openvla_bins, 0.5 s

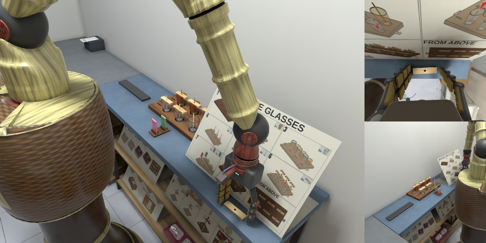R 157 247 771, -1 83 56, 65 43 -62, 85. Camera 666, 1 -82 -57

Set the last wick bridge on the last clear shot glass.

128 131 130 128 127 128 163
